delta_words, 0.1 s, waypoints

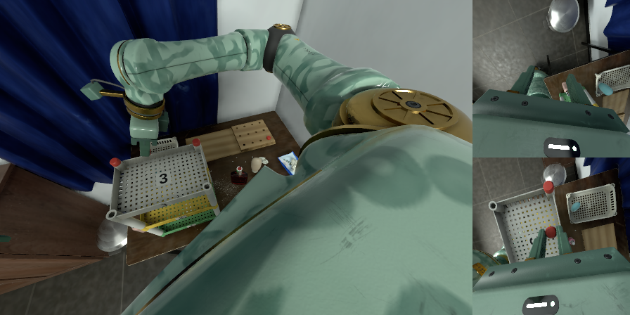R -236 327 246, -40 91 -11, -28 -1 96, 21. L -571 424 8, -4 100 8, 24 -7 97, 63. Base. Head -47 57. Camera 703, 0 84 55, 100 0 0

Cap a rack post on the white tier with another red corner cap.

R left 37 down 1 near 85 ccw 21 close 21 L right 1 up 1 tipaway 0 B500500500 E502500
